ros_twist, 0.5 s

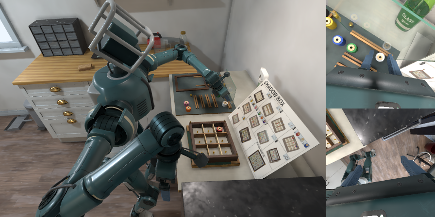R 299 -380 310, 0 1 -100, 0 -100 -1, 110. L 537 314 76, 49 29 -82, 52 -86 0, 39. Base. Camera 355 -660 834, -16 73 -67, 98 17 -5

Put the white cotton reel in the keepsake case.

right_twist: {linear: {x: 0.000, y: 0.000, z: 0.000}, angular: {x: 0.00, y: 0.00, z: 0.00}}
right_gripper: {position: 0.110}
left_twist: {linear: {x: 0.000, y: -0.005, z: -0.014}, angular: {x: 0.00, y: 0.00, z: 0.02}}
left_gripper: {position: 0.039}
cmd_vel: {linear: {x: 0.000, y: 0.000}, angular: {z: 0.000}}
